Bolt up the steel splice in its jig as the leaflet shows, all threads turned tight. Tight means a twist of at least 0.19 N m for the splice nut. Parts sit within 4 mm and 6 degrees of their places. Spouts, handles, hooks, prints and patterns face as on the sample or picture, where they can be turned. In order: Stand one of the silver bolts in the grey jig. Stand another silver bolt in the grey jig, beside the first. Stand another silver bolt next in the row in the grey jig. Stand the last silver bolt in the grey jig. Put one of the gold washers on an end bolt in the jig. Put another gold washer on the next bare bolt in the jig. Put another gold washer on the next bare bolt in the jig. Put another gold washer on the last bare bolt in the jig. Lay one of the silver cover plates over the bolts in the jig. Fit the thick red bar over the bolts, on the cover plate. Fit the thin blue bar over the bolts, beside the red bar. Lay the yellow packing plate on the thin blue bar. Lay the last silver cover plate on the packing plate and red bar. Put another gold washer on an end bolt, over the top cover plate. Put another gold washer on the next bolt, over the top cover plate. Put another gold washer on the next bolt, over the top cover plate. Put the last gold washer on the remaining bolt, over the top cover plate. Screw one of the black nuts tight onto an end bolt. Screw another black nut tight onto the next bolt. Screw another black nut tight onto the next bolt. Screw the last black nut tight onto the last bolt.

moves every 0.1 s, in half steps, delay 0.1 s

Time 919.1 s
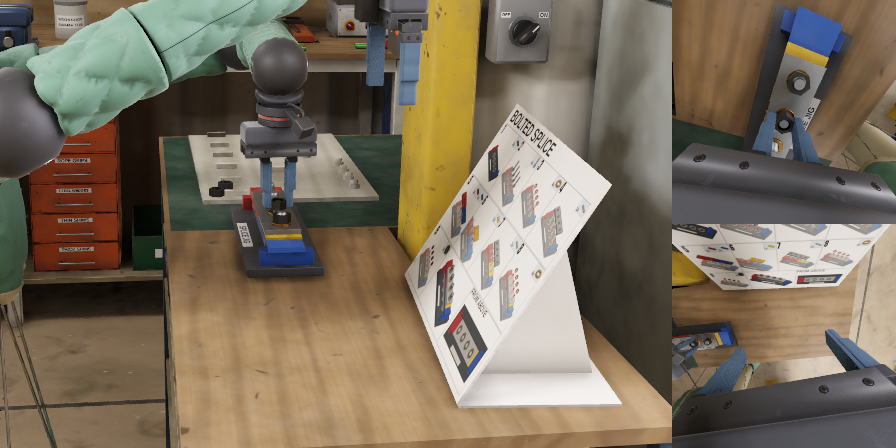C517 R517563584500600500528500404110e411564544 L480625669500600500401500484023e454578793

L498498500498612500500
L496496500500614500500
L496498500500610500500
L496498500500612500500
L498498500498610500500
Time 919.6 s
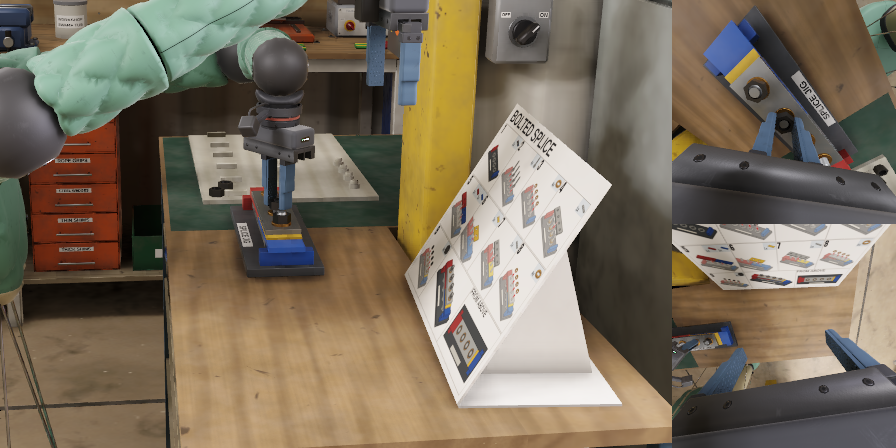C517 R517563584500600500528500404110e411564544 L480625670500600500433500575023e456584793

L498498500500612500500
L498498500500612500500
L496496500500610500500
L498496500498612500500
L498496500498610500500
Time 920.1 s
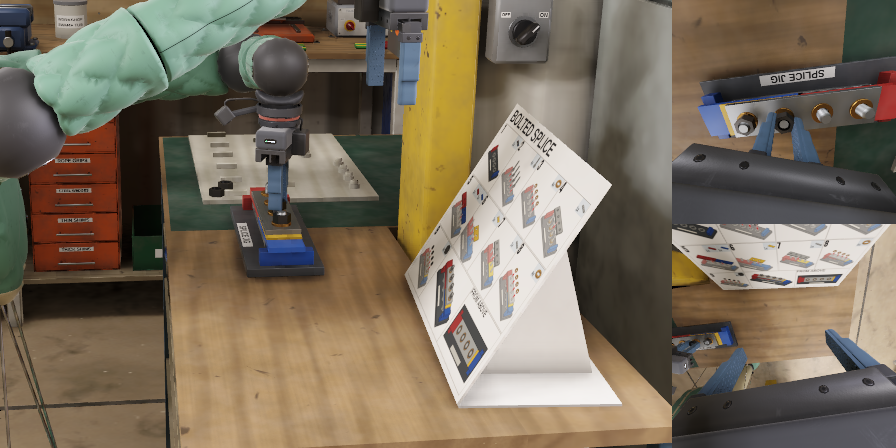C517 R517563584500600500528500404110e411564544 L480625669500600501528499596023e456589792

L498498500500610500500
L496498500500602500500
L496496500500564500500
L498496500498526500500
hold
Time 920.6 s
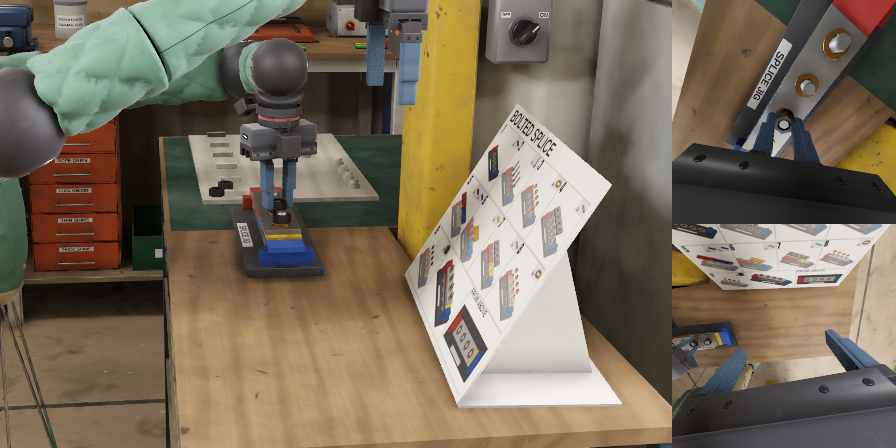C517 R517563584500600500528500404110e411564544 L480625669500600501588499547023e457592791

hold
L496496500500498500513
hold
hold
hold
L498496504498492500500
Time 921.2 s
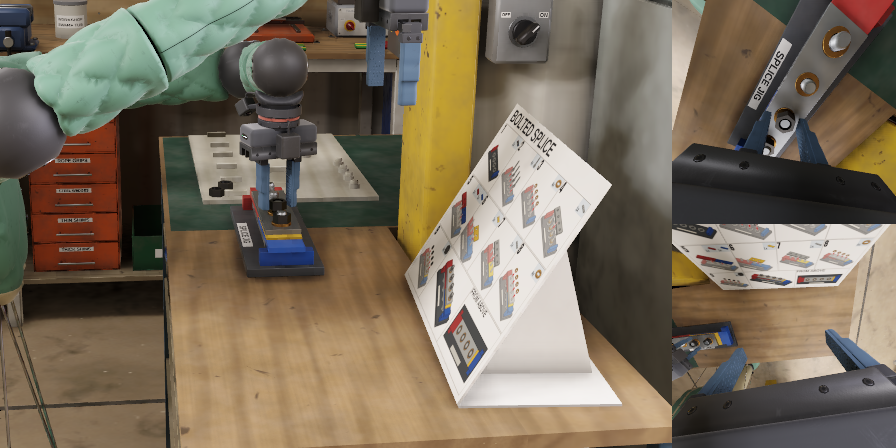C517 R517563584500600500528500404110e411564544 L480625669500600501588500547036e457592791

L498498504500456500500
L498498502500416500500
L498496500500396500500
L498496500500390498500
L498498502500390498500
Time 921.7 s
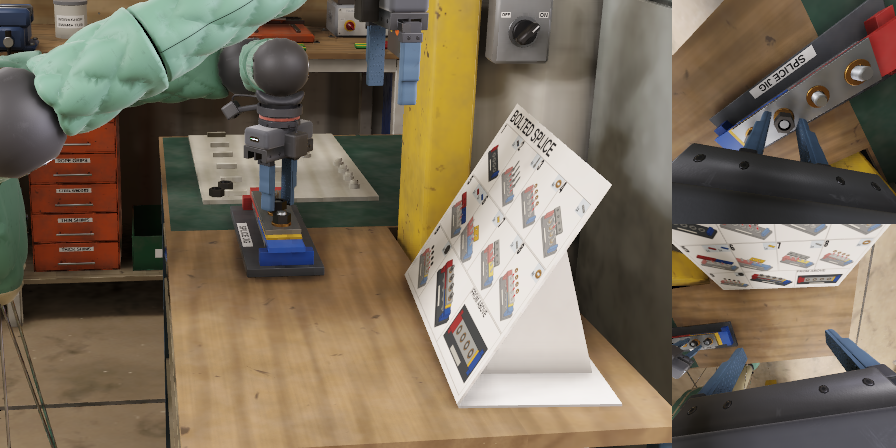C517 R517563584500600500528500404110e411564544 L480625669499600500554500584036e457590792

L496496502500390500500
L496496502500392500500
L496496500500388500500
L498498500500388500500
L498498500500388500500
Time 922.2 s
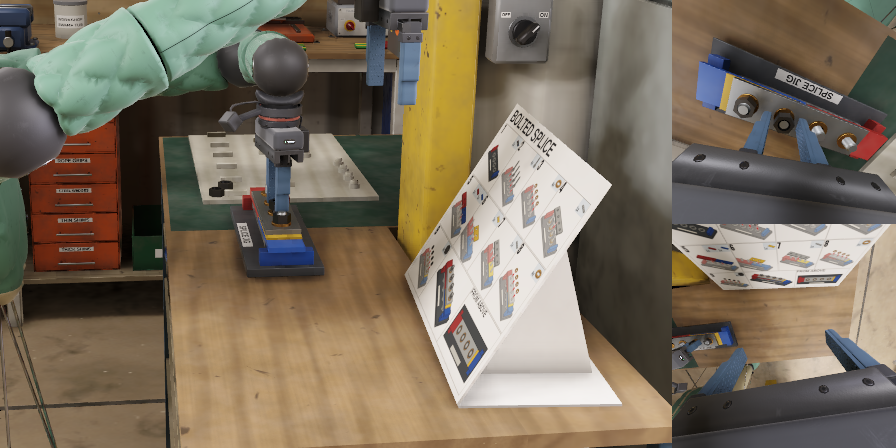C517 R517563585500600500528500404110e411564544 L480625669499600500458499591036e456586792

L498496502500388498500
L498496502500388498500
L496496502500390500500
L496496500500390500500
L498496500500388498500
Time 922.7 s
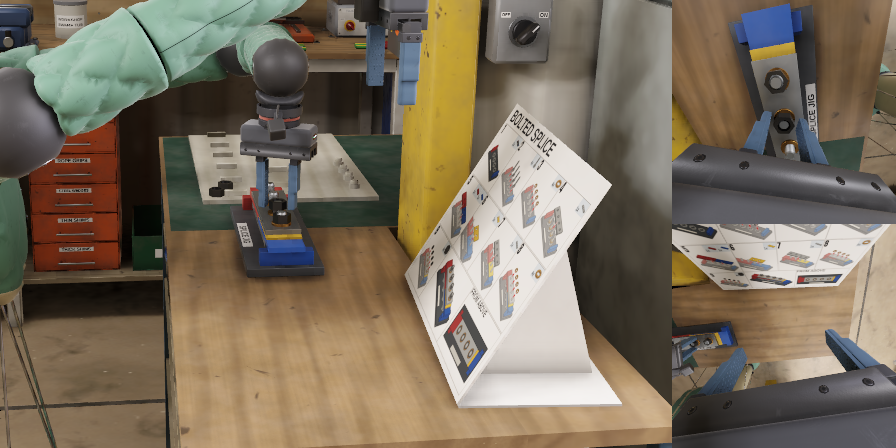C517 R517563584500600500528500404110e411564544 L480626669499600500401499513036e455580793

L498498502500390498500
L498498502500388500500
L498496502498388500500
L496496502500388500500
L498496502500390498500
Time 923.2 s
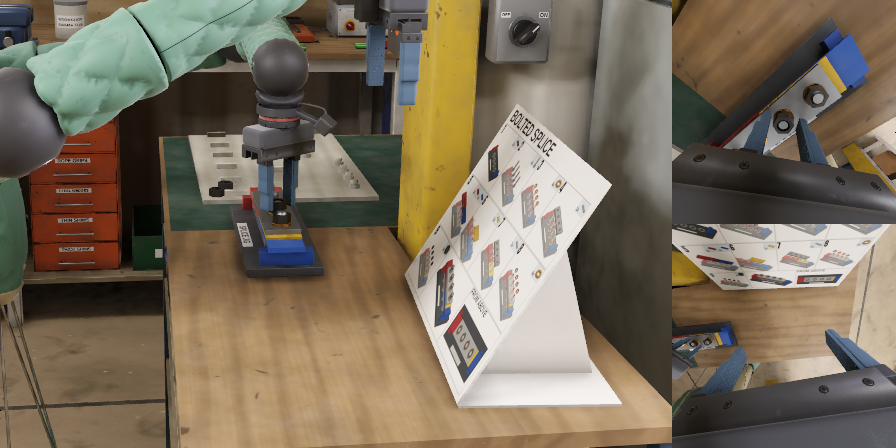C517 R517563584500600500528500404110e411564544 L480625669500600500437500423036e453573793

L498496500500392498500
L496496502500390500500
L496496502500390500500
L498496502500390500500
L498496502500390500500
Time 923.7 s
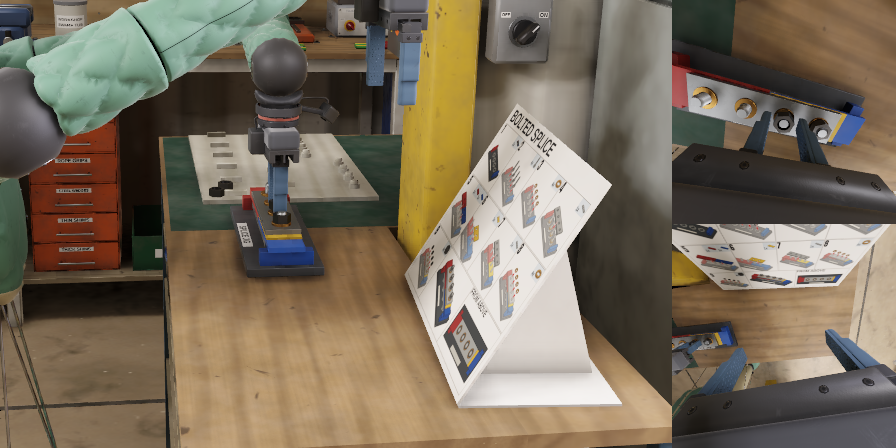C517 R517563584500600500528500404110e411564544 L480625669500600500531500405036e451564793

L498496500500396500500
L498496500500432500500
L496498502500474500500
L498498502
L498498502500500500464
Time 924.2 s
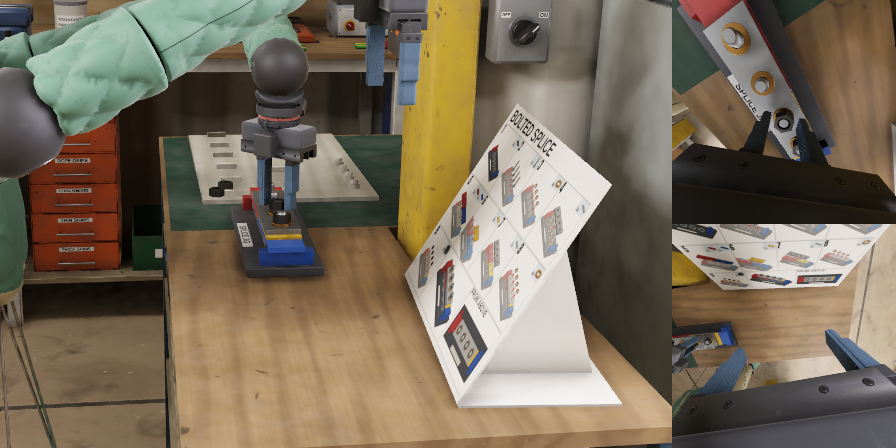C517 R517563584500600500528500404110e411564544 L480625669500600500585500448036e449557792

hold
hold
hold
hold
hold
L498496500500508500500
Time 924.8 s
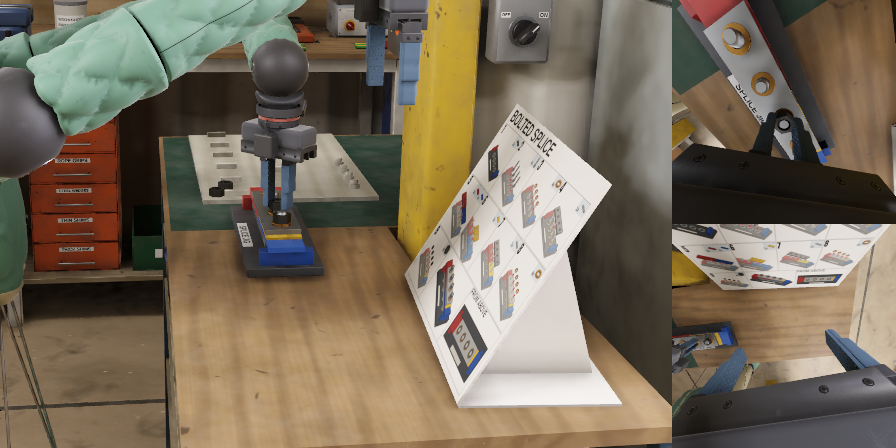C517 R517563584500600500528500404110e411564544 L480625669500600501585500448023e449557792

L498496500500546500500
L498496500500586500500
L498496502498606500500
L498496502498610500500
L498496500498612500500
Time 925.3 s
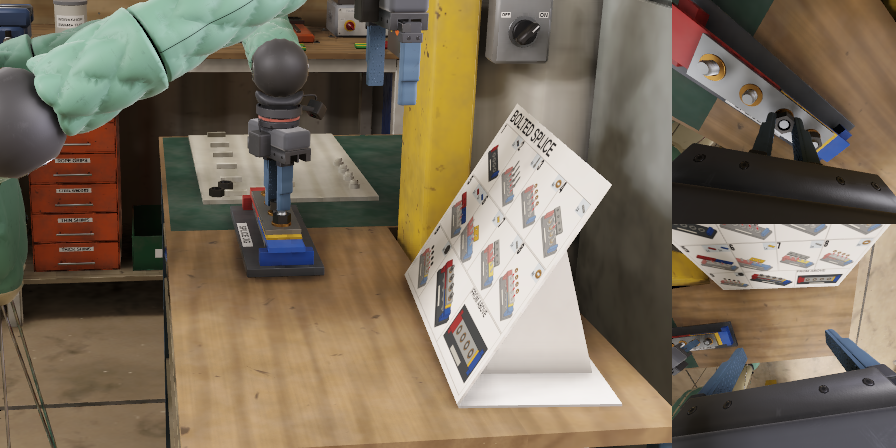C517 R517563584500600500528500404110e411564544 L480626669500600501549501413023e450563792

L498496500500610500500
L498496500498610500500
L498496500498612500500
L498496500498610500500
L498496500498612500500
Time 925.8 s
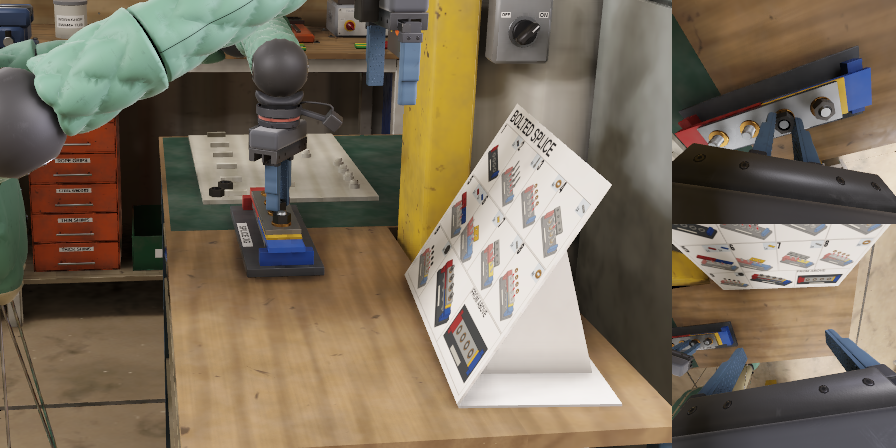C517 R517563584500600500528500404110e411564544 L480626670500600500452500412023e453572793

L498496500498610500500
L498496500498608500500
L498496500500610500500
L496496500500610500500
L496496500498612500500
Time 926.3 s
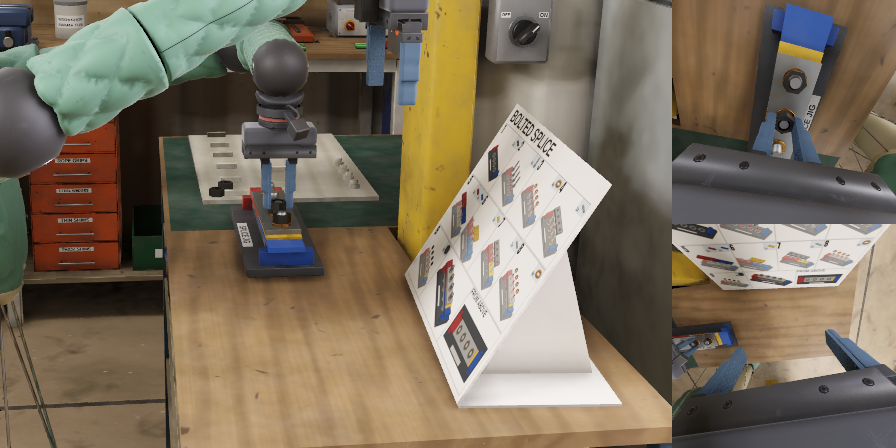C517 R517563584500600500528500404110e411564544 L480626670500600500400500494023e455580793

L496496500498608500500
L496496500500610500500
L496496500500610500500
L496496500500612502500
L496496500500610502500
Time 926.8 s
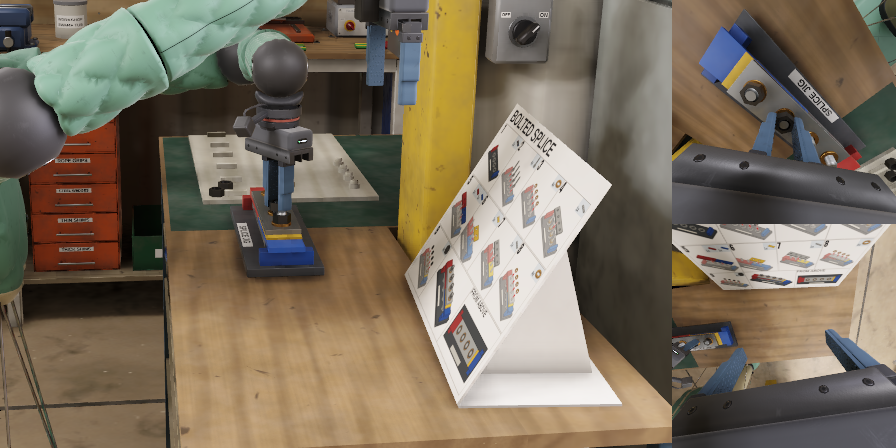C517 R517563584500600500528500404110e411564544 L480626670500600500442500581023e456585793

L496496500500612500500
L496496500500610500500
L496496500500610500500
L496496500500610502500
L496496502500610502500
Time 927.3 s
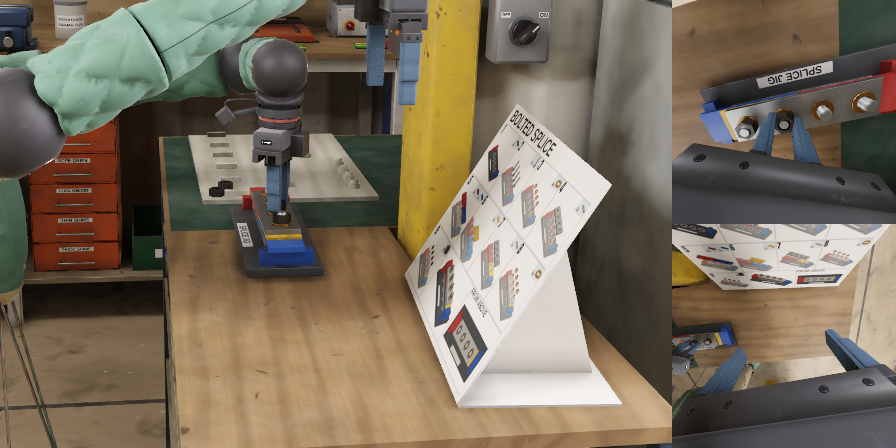C517 R517563585500600500528500404110e411564544 L480626669500600500538500593023e457590792

L496496502500604500500
L496496502500564500500
L498496502500526500500
hold
hold
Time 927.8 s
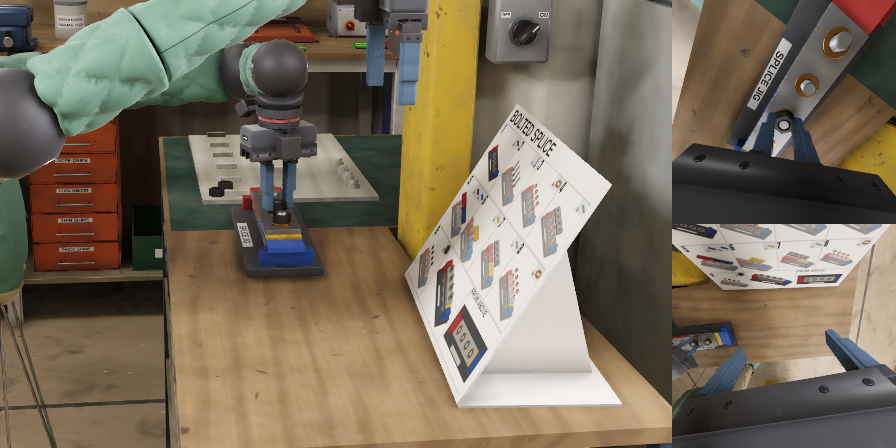C517 R517563584500600500528500404110e411564544 L480626669500600500588500547023e457592792

L498496500500498500513
hold
hold
hold
L496496502500494500500
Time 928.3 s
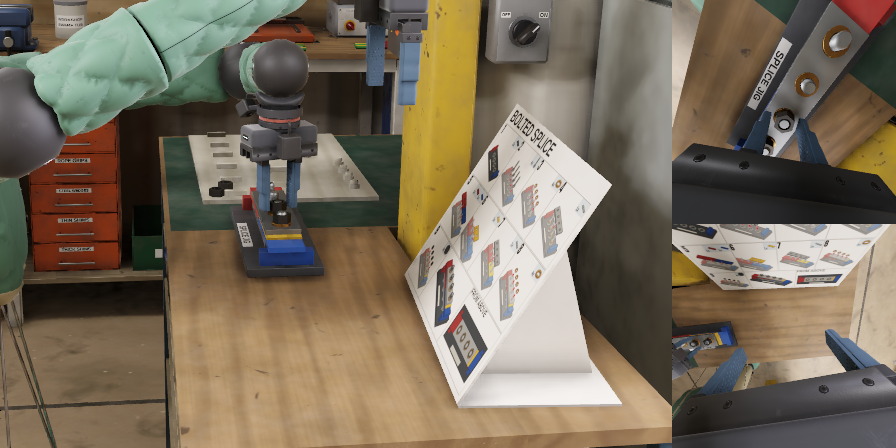C517 R517563584500600500528500404110e411564544 L480626669500600500588500547036e457592791

L496496502500456500500
L498496502500414500500
L498498502500396500500
L498498502500390500500
L496498502500388500500
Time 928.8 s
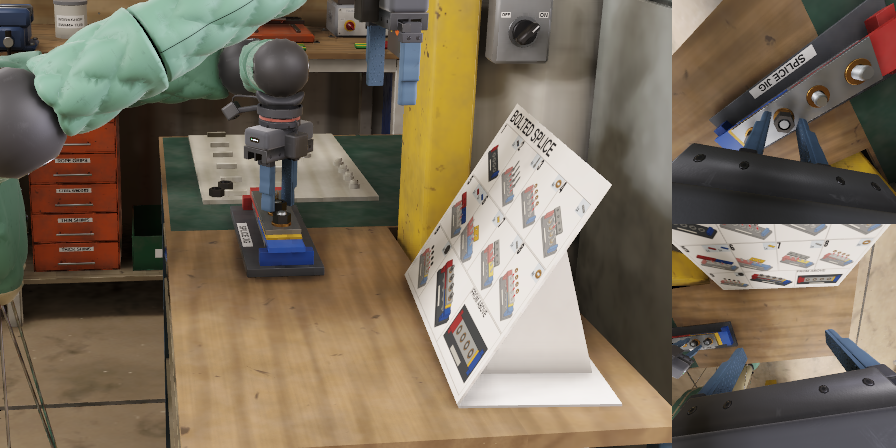C517 R517563584500600500528500404110e411564544 L480626669499600500554500584036e457590792

L496496500500388500500
L498496500500390498500
L498496500500390498500
L496496502500390500500
L496498502500390500500
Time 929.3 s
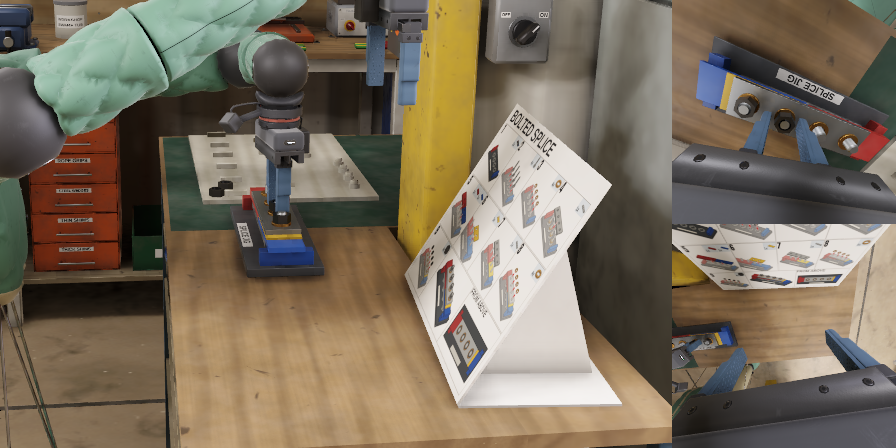C517 R517563584500600500528500404110e411564544 L480626669500600500457500590036e456586793

L498496502500392500500
L498496500500390500500
L498496500500390500500
L498498502500390498500
L498496502500390498500
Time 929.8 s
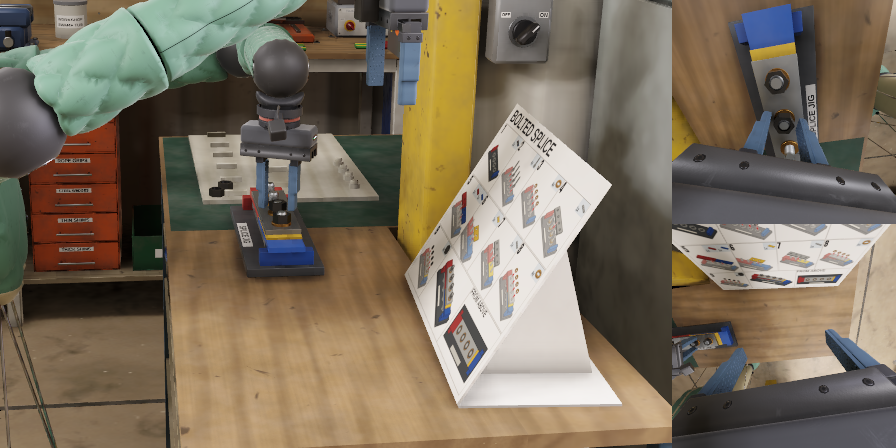C517 R517563584500600500528500404110e411564544 L480626669499600500401499512036e455581793

L496496502500390500500
L496498502500388500500
L498496500500390498500
L498496500500388498500
L498496502500388500500
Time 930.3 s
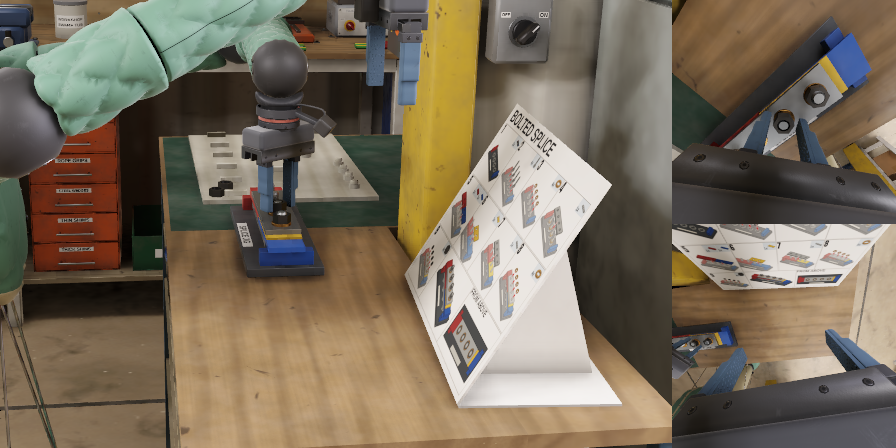C517 R517563584500600500528500404110e411564544 L480626669500600500436500423036e454574793

L498496502500392500500
L496496502500392500500
L496496502500390498500
L498496502500388498500
L498498500500390500500
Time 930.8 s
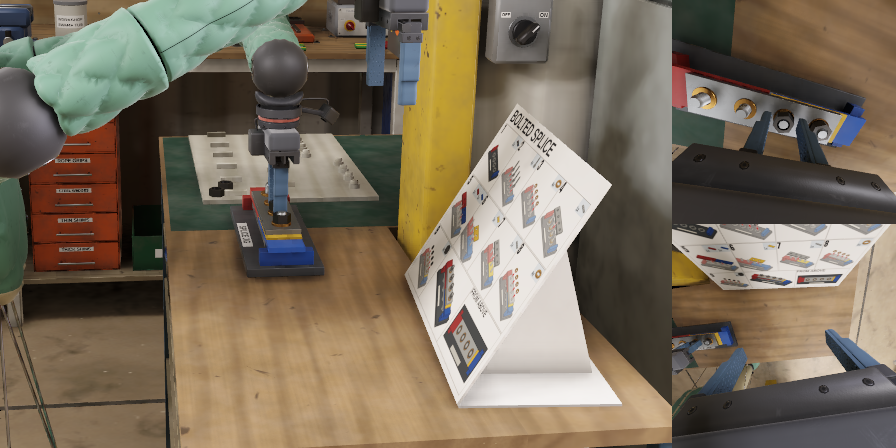C517 R517563584500600500528500404110e411564544 L480626669500600501532500405036e451565793

L498498500500398500500
L498496502500436500500
hold
hold
L496498502500500500464
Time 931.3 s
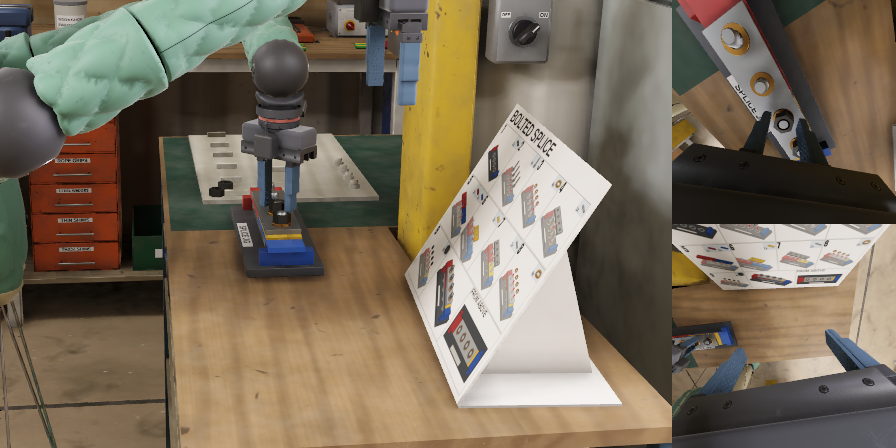C517 R517563584500600500528500404110e411564544 L480626669500600501585501447036e449558792

hold
hold
L498496500
L498496500498508500500
L498496500498544500500
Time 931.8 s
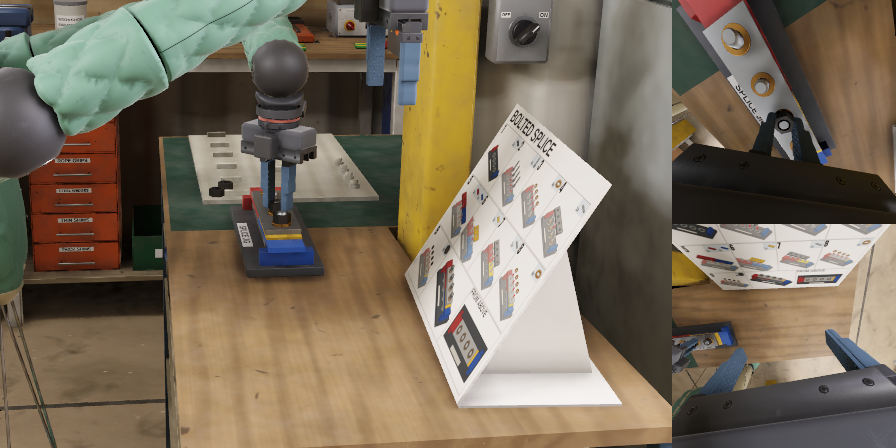C517 R517563584500600500528500404110e411564544 L480626670500600501585501447023e449558792

L498496500500586500500
L498496500500606500500
L498496500498610500500
L498496500498612500500
L498496500498612500500
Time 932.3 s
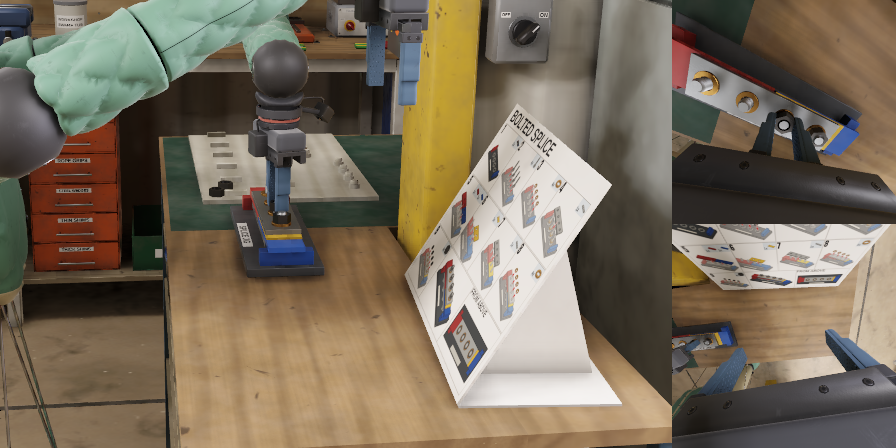C517 R517563584500600500528500404110e411564544 L480626670500600501531501405023e451565793

L498496500498614500500
L498496500498614500500
L498496500498610500500
L498496500498610500500
L498496500498610500500
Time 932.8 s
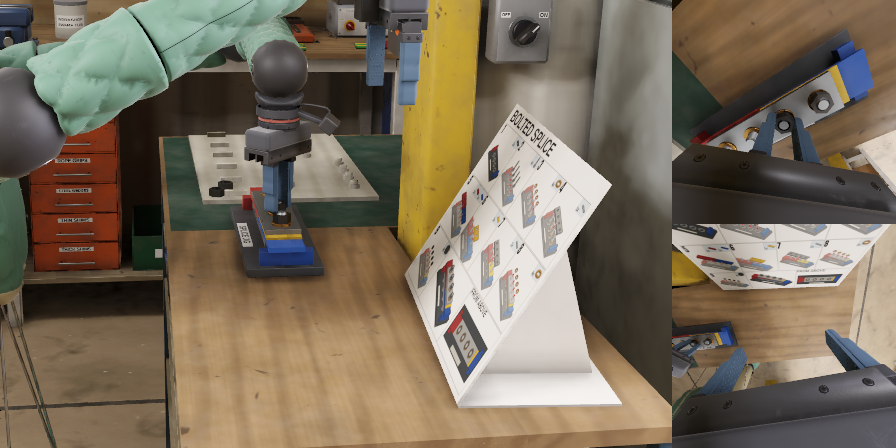C517 R517563584500600500528500404110e411564544 L480626670500600500435500424023e454574793

L498496500500612500500
L496496500500612500500
L496496500498612500500
L498496500498610502500
L498496500500612502500
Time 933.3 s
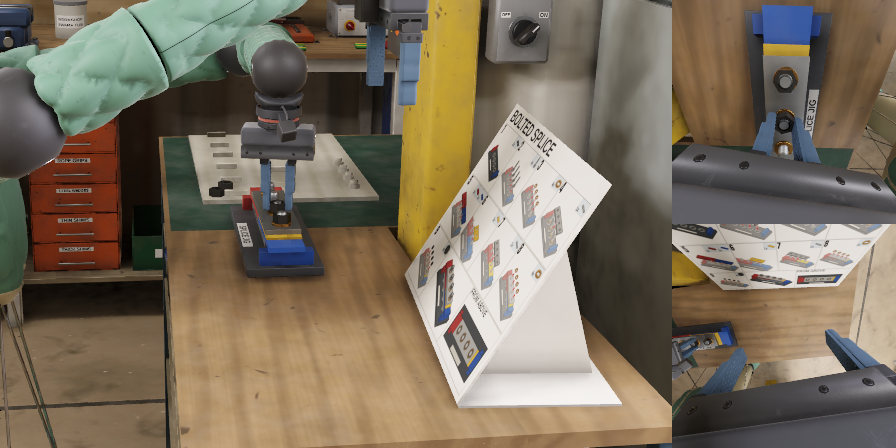C517 R517563584500600500528500404110e411564544 L480626670500600500401500514023e455581793

L496496500500610500500
L496496500498610500500
L496496500500612502500
L496496500500612502500
L496496500500612500500
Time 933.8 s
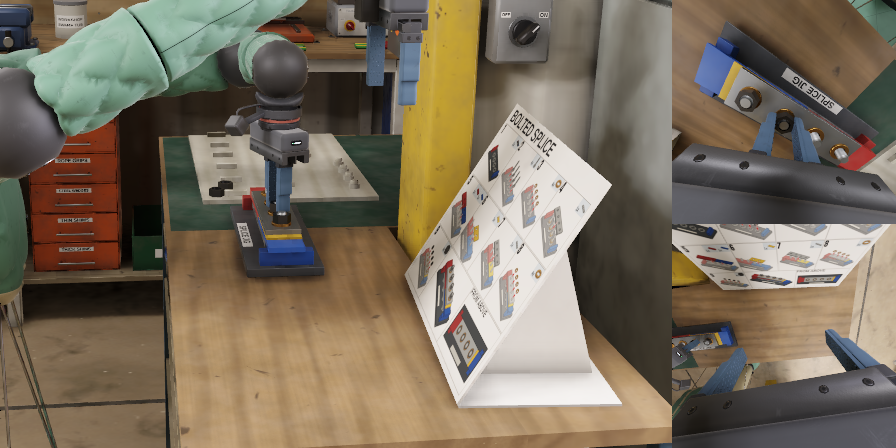C517 R517563584500600500528500404110e411564544 L480626670500600500459500591023e456587793

L496496500500612500500
L496496500500612502500
L498496500500612502500
L498496500500612500500
L496496502500602500500
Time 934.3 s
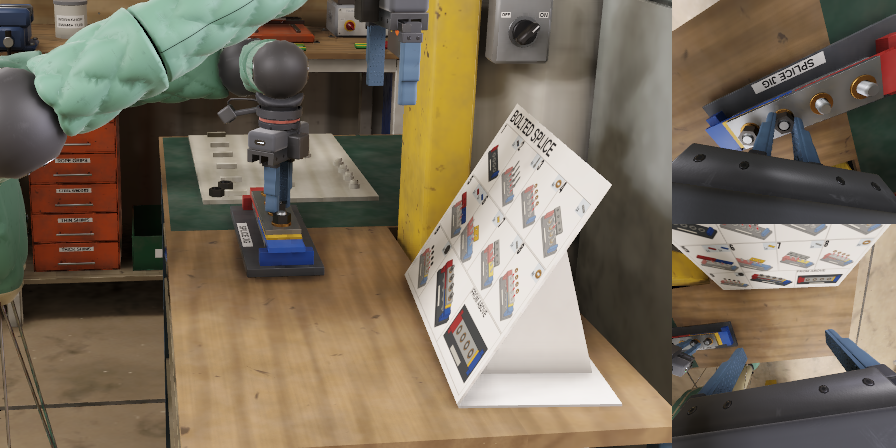C517 R517563585500600500528500404110e411564544 L480626669500600500555500583023e457591792

L498496502500564500500
L498496500500526500500
hold
hold
L498496500500498500513
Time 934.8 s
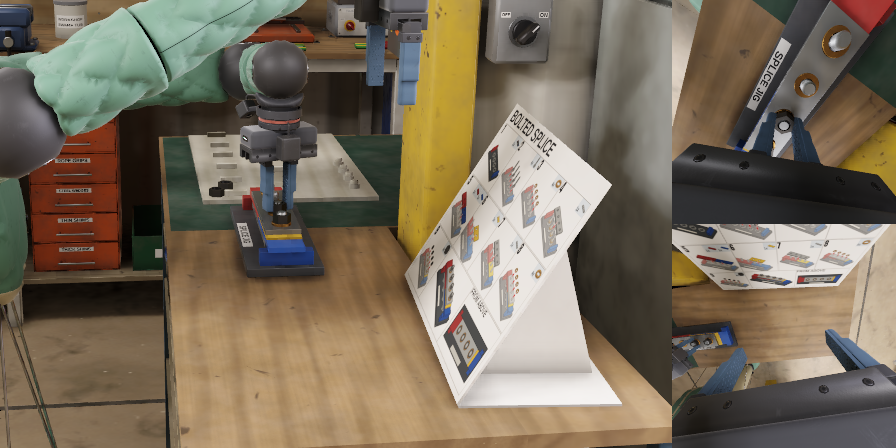C517 R517563585500600500528500404110e411564544 L480626669500600500588500547023e457592792

hold
hold
hold
L496496504500492500500
L496496504500456500500
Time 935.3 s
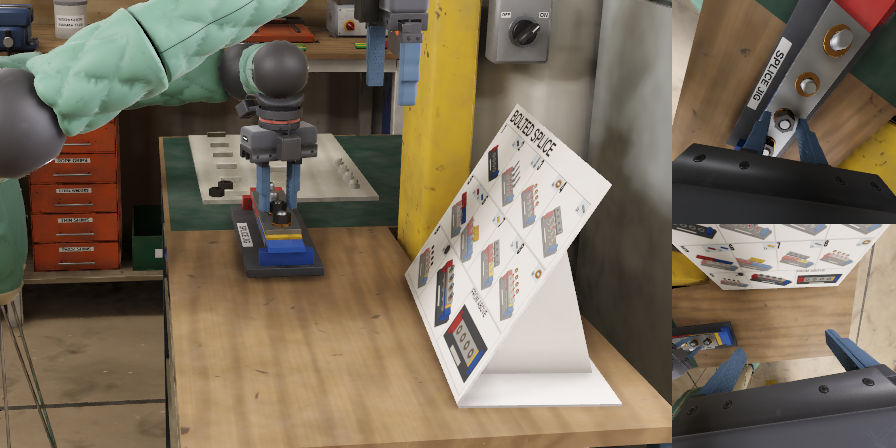C517 R517563584500600500528500404110e411564544 L480626669500600501588500548036e457592791

L498498502500416500500
L498498500500392500500
L498498500500390500500
L498496502500390498500
L496496502500392498500
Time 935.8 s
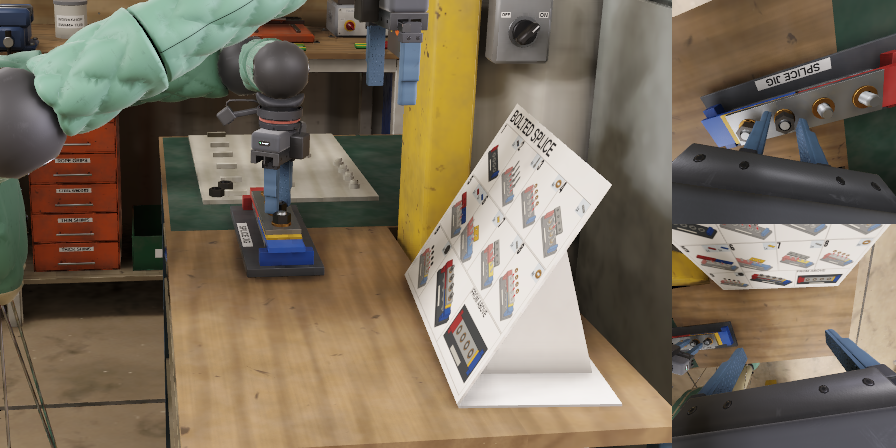C517 R517563584500600500528500404110e411564544 L480626669499600500526500597036e457590792

L496496502500390500500
L498496500500390500500
L498496500500388500500
L496498500500392500500
L498498502500390498500
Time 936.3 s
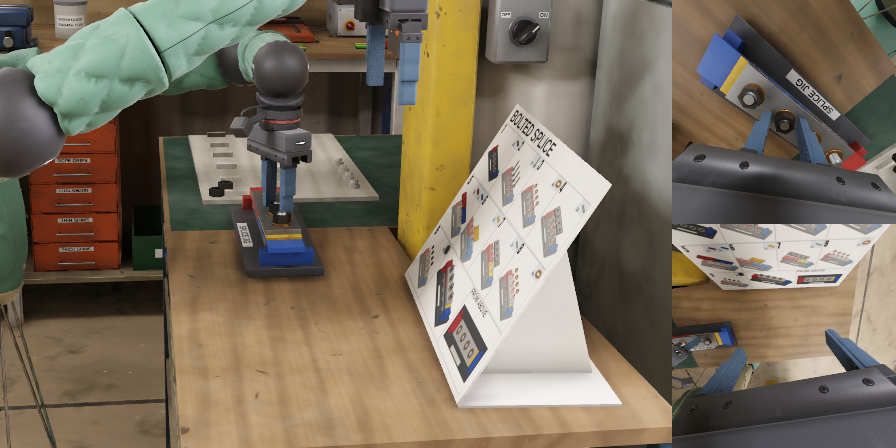C517 R517563584500600500528500404110e411564544 L480626669499600500432499573036e456585792

L498496502500390498500
L496496502498388500500
L496496502498390500500
L498496502500392500500
L498496500500390500500
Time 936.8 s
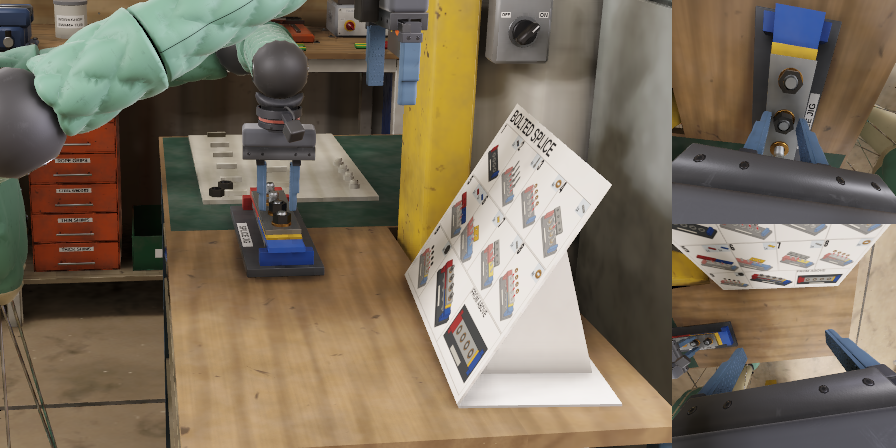C517 R517563585500600500528500404110e411564544 L480626669500600499402500482036e455580794

L498498500500392500500
L498496502500390498500e498484490
L498496502500390498500
L496498502500388500500
L496496502500390500500
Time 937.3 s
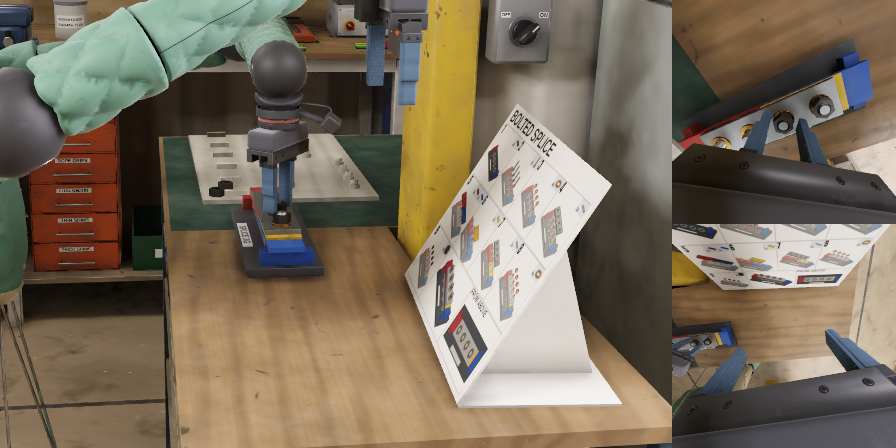C517 R517563584500600500528500404110e411564544 L480626669501600500462500407036e453573794

L498494502500390500500
L498496500500390500500
L498498502500388500500
L496498502500390500500
L496496502500398500500
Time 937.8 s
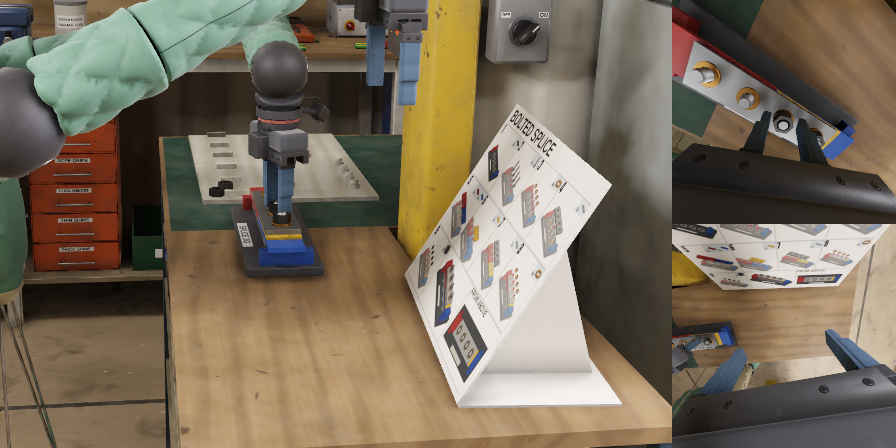C517 R517563584500600500528500404110e411564544 L480626669500600500558500419036e451565793

L498496500500434500500
hold
L498496502500496500500
L498496502500500500464
hold
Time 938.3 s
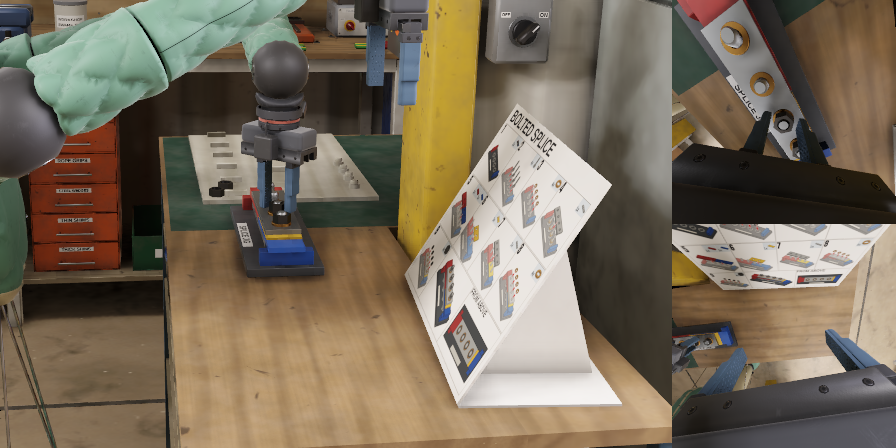C517 R517563584500600500528500404110e411564544 L480626669500600501585500448036e450560792

hold
hold
L498498500500508500500
L498498500500544500500
L498498500500584500500
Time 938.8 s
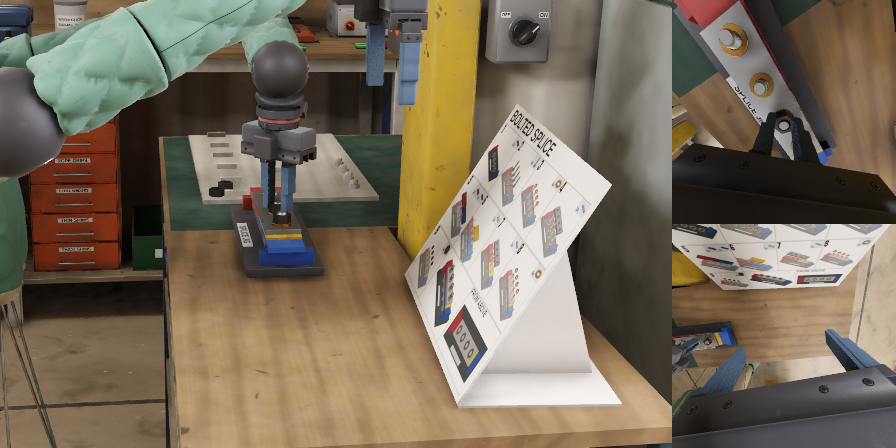C517 R517563585500600500528500404110e411564544 L480626669500600501582500443023e450560792

L498498500500606500500
L498498500500608500500
L498498500500608500500
L498498500498610500500
L498498500498610500500
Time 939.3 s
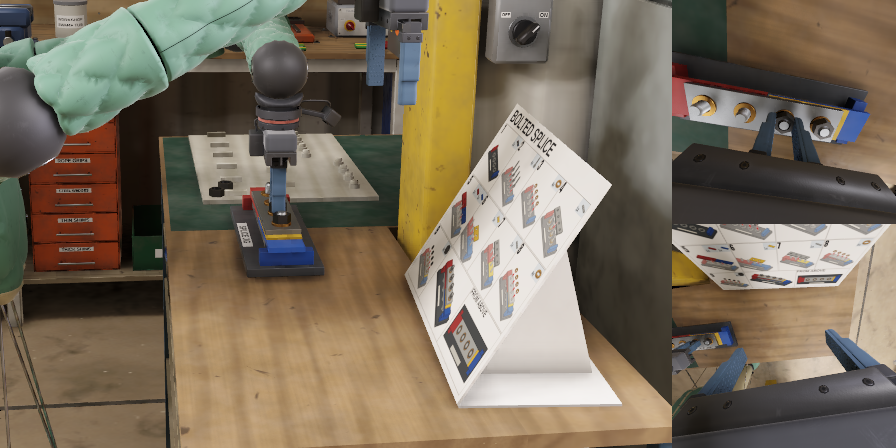C517 R517563585500600500528500404110e411564544 L480626670500600500503500400023e452569793

L498498500500610500500
L498498500500610500500
L498498500498608500500
L498498500498610500500
L498498500500608500500
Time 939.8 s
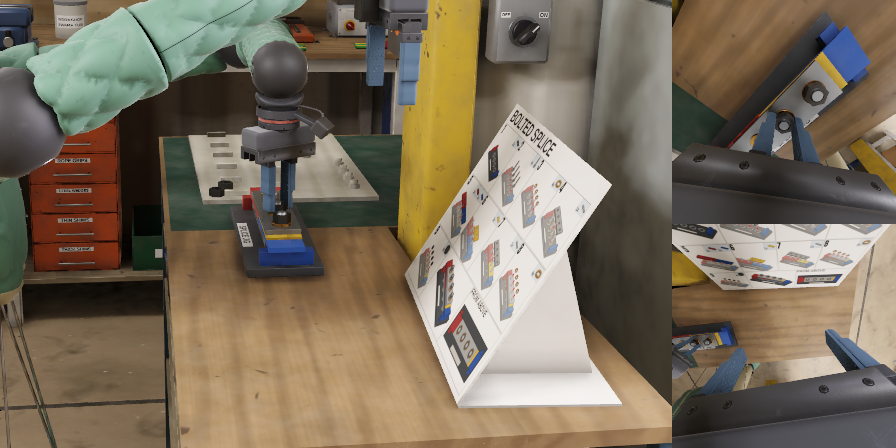C517 R517563584500600500528500404110e411564544 L480626670500600500418500443023e454577793

L498498500500608500500
L498498500498612500500
L498498500498610500500
L496498500500610500500
L496498500500608500500
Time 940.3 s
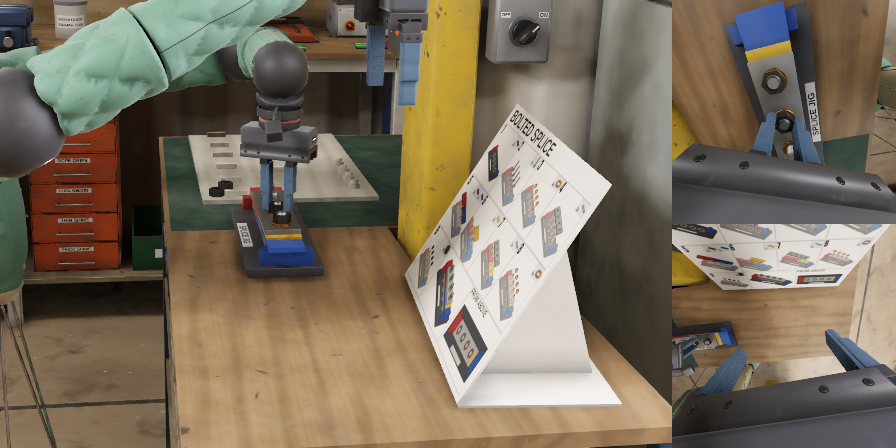C517 R517563584500600500528500404110e411564544 L480626670500600500407500537023e456583793

L496498500500610500500
L496498500500610500500
L496498500500610500500
L496498500500608502500
L496498500500608502500
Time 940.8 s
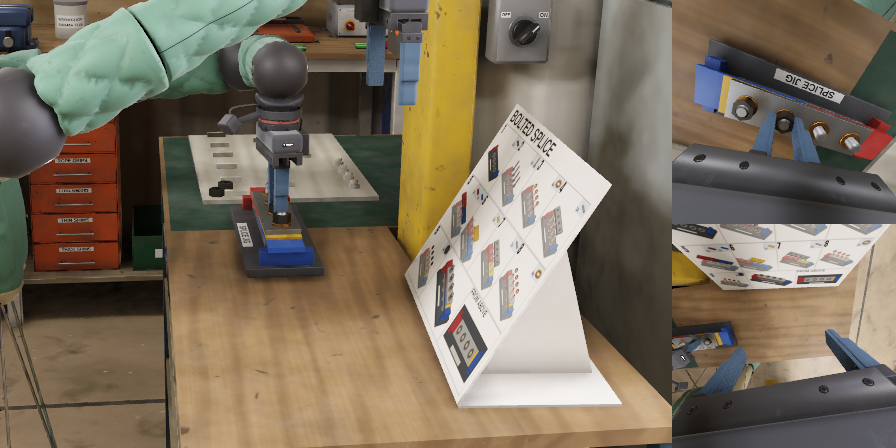C517 R517563584500600500528500404110e411564544 L480627670500600500480500598023e456588793

L496498500500608500500
L496498500500610500500
L498498500500606502500
L496498500500602500500
L496498500500566500500
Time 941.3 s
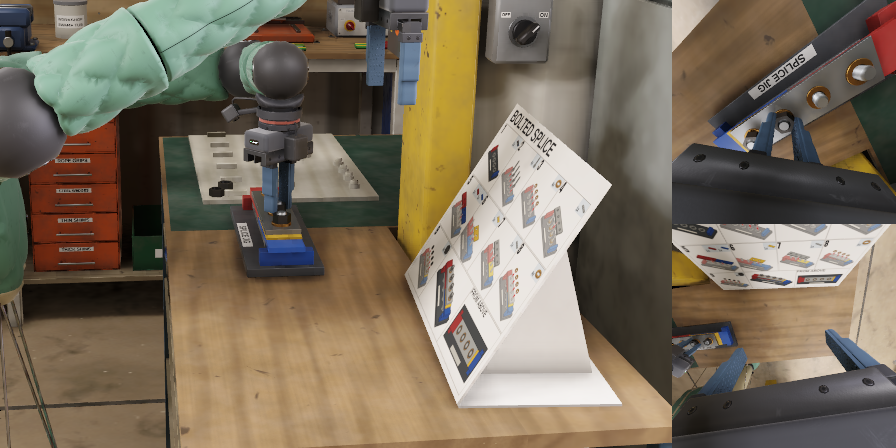C517 R517563585500600500528500404110e411564544 L480627670500600500569500572023e457592792

L498498500500528500500
hold
hold
L496498502500504500514
hold
hold
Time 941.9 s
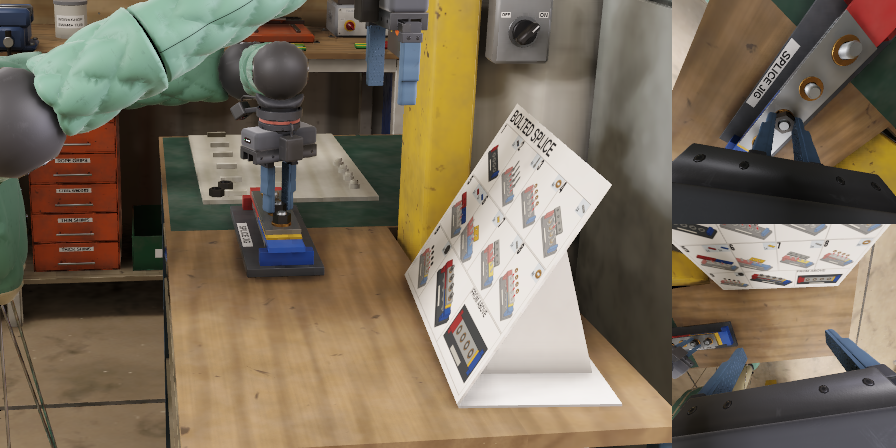C517 R517563584500600500528500404110e411564544 L480627669500600501582500558023e457592792

hold
L498496502500496500500
L498496502500456500500
L498496500500414500500
L498496500500392500500
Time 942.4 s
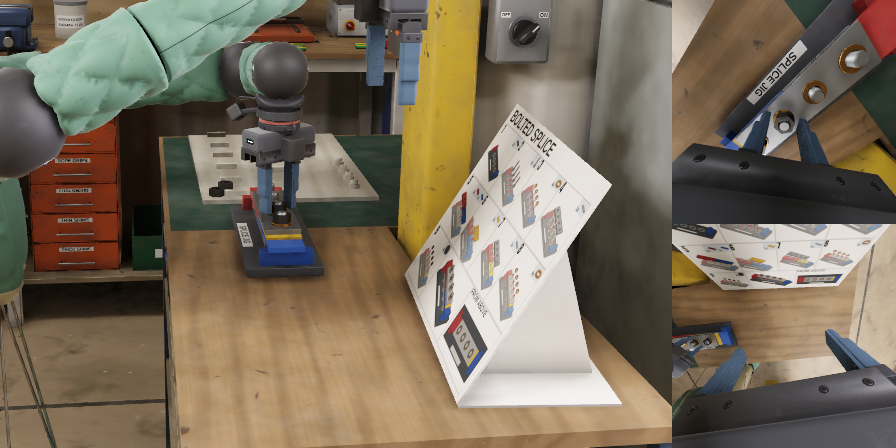C517 R517563584500600500528500404110e411564544 L480627670499600501568500573037e457592792

L498496500500388498500
L498498502500390498500
L496496502500390500500
L496496502498390500500
L498496500500388498500
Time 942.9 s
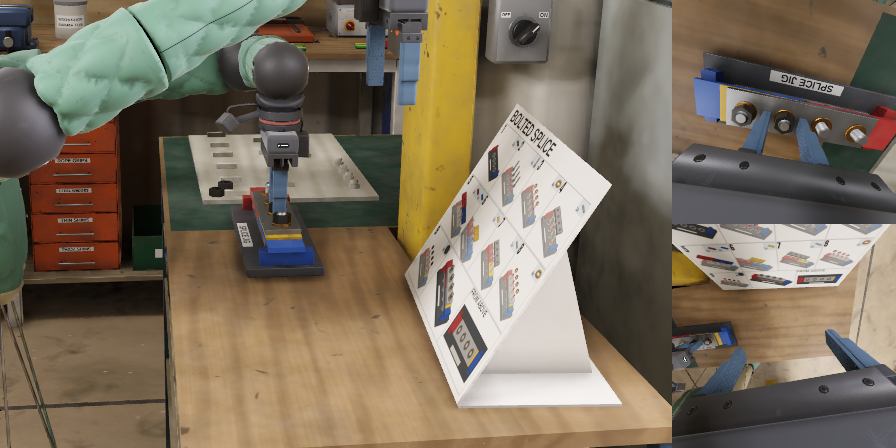C517 R517563584500600500528500404110e411564544 L480627669499600500474499597037e456588792

L498498502500390500500
L496498500500386500500
L498496502500386500500
L498496500500386498500
L498496502500388498500
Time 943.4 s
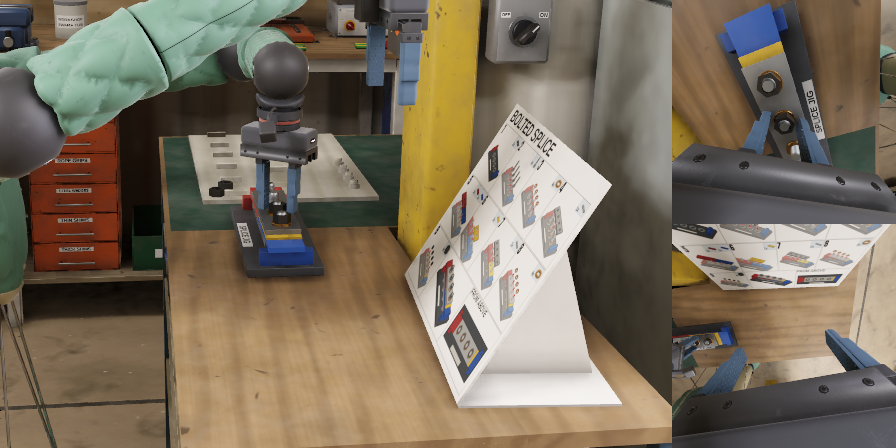C517 R517563584500600500528500404110e411564544 L480627669499600500404500529037e456583793

L496496502500388500500e500494492
L496496502500388500500
L498498500500390500500
L498496500500388498500
L498496502500388498500
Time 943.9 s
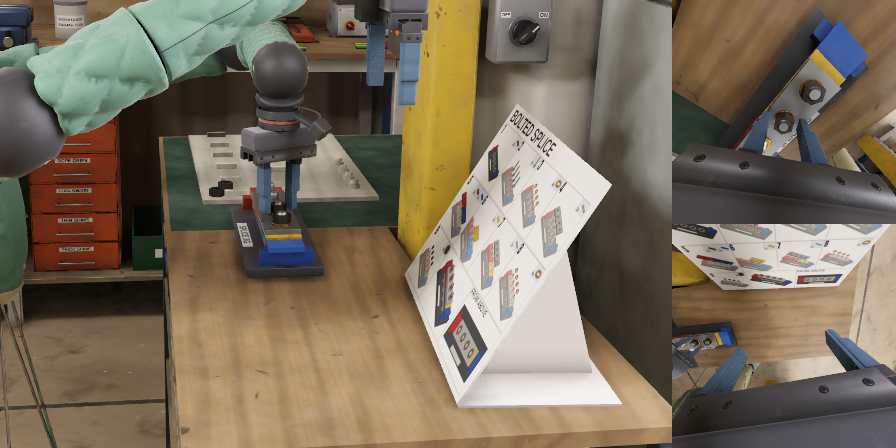C517 R517563584500600500528500404110e411564544 L480627669500600500425500433037e455578793

L496496502500390500500
L496494502500396500500
L498470502500434500500
L496446510500472498503
L483446540500482500500
